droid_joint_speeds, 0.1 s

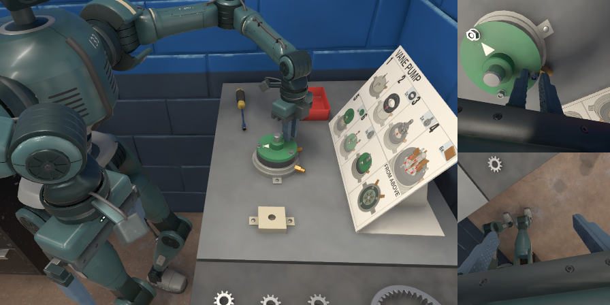R joints -25 128 31 116 -59 76 -139, 385 -287 244, 0 0 -100, 0 -100 0, 110. L joints 91 48 -101 89 91 -79 13, 511 267 78, 1 -1 -100, 46 89 -1, 17. Torso joints 426. Base. Camera 639 -440 636, -31 69 -66, 93 37 -6

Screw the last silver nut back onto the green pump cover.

[-0.01, 0.00, 0.00, -0.01, 0.00, 0.00, -0.01, 0.00, -0.07, -0.05, 0.09, -0.08, -0.02, -0.08, 2.08, 0.84, 0.001, 0.000, 0.000, 0.00]
